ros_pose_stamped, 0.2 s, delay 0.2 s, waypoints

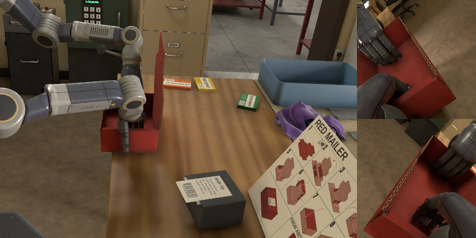R 546 -88 20, 4 -5 -100, 0 100 -5, 56, tips 15 11 124, 21 81 126, 4 83 125, -13 83 122, -28 86 109. L 540 129 21, -1 3 -100, 0 100 3, 4, tips 16 -41 121, 21 -60 123, 4 -61 123, -12 -62 120, -28 -65 109. Base. Camera 549 -1105 675, 12 86 -49, 99 -9 9
right_pose: {position: {x: 0.5464, y: -0.0881, z: 0.0195}, orientation: {x: 0.001, y: 1.000, z: -0.023, w: 0.018}}
right_gripper: {position: 0.0561}
right_thumb: {thumb_x: 0.0146, thumb_y: 0.0107, thumb_z: 0.1243}
right_index: {index_x: 0.0211, index_y: 0.0810, index_z: 0.1257}
right_middle: {middle_x: 0.0040, middle_y: 0.0825, middle_z: 0.1252}
right_ring: {ring_x: -0.0126, ring_y: 0.0832, ring_z: 0.1216}
right_little: {little_x: -0.0277, little_y: 0.0855, little_z: 0.1095}
left_pose: {position: {x: 0.5401, y: 0.1289, z: 0.0205}, orientation: {x: 0.002, y: -1.000, z: -0.015, w: 0.005}}
left_gripper: {position: 0.0045}
left_thumb: {thumb_x: 0.0160, thumb_y: -0.0412, thumb_z: 0.1206}
left_index: {index_x: 0.0208, index_y: -0.0602, index_z: 0.1232}
left_middle: {middle_x: 0.0040, middle_y: -0.0612, middle_z: 0.1225}
left_ring: {ring_x: -0.0121, ring_y: -0.0619, ring_z: 0.1201}
left_little: {little_x: -0.0280, little_y: -0.0650, little_z: 0.1093}
base: {forward: 0.0000, left: 0.0000, turn_left: 0.000}

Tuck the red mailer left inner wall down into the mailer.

right_pose: {position: {x: 0.5450, y: -0.0908, z: 0.0114}, orientation: {x: -0.001, y: 0.999, z: -0.035, w: 0.017}}
right_gripper: {position: 0.0571}
right_thumb: {thumb_x: 0.0149, thumb_y: 0.0114, thumb_z: 0.1250}
right_index: {index_x: 0.0210, index_y: 0.0827, index_z: 0.1265}
right_middle: {middle_x: 0.0040, middle_y: 0.0832, middle_z: 0.1253}
right_ring: {ring_x: -0.0126, ring_y: 0.0836, ring_z: 0.1220}
right_little: {little_x: -0.0276, little_y: 0.0855, little_z: 0.1095}
left_pose: {position: {x: 0.5418, y: 0.1294, z: 0.0224}, orientation: {x: 0.000, y: -0.996, z: 0.059, w: 0.070}}
left_gripper: {position: 0.0000}
left_thumb: {thumb_x: 0.0181, thumb_y: -0.0628, thumb_z: 0.1110}
left_index: {index_x: 0.0202, index_y: -0.0446, index_z: 0.1180}
left_middle: {middle_x: 0.0044, middle_y: -0.0544, middle_z: 0.1211}
left_ring: {ring_x: -0.0120, ring_y: -0.0613, ring_z: 0.1199}
left_little: {little_x: -0.0276, little_y: -0.0610, little_z: 0.1093}
base: {forward: -0.0001, left: -0.0001, turn_left: -0.001}
